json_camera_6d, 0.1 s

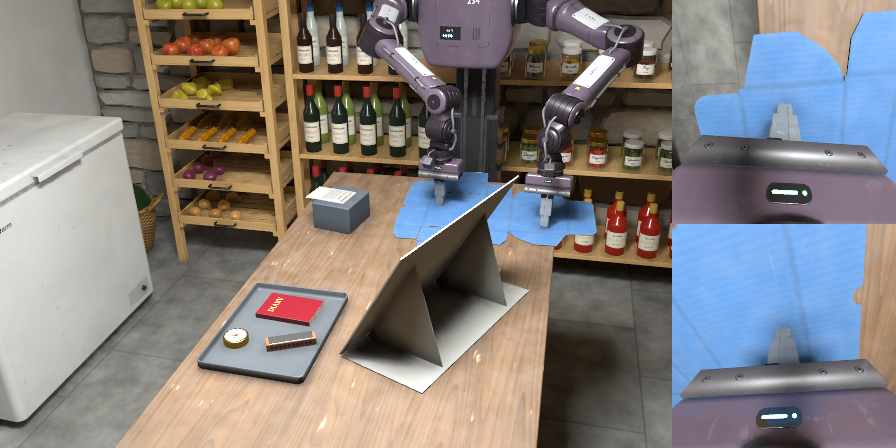R 288 -65 1976, 6 89 45, -91 -14 39, 0. L 531 -6 1823, -5 97 22, -91 -13 39, 0. Base. Camera 1694, -6 -89 -45
{"right": {"position": [0.288, -0.065, 1.976], "rotation": [-0.414, 0.428, -0.804, -0.909, -0.138, 0.394], "gripper": 0.000}, "left": {"position": [0.531, -0.006, 1.823], "rotation": [-0.408, 0.181, -0.895, -0.912, -0.129, 0.389], "gripper": 0.000}, "base": [0.000, 0.000, 0.000]}

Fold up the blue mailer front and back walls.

{"right": {"position": [0.288, -0.063, 1.977], "rotation": [-0.414, 0.429, -0.803, -0.908, -0.138, 0.395], "gripper": 0.000}, "left": {"position": [0.551, -0.021, 1.856], "rotation": [-0.410, 0.242, -0.880, -0.912, -0.129, 0.390], "gripper": 0.000}, "base": [0.000, 0.000, 0.000]}
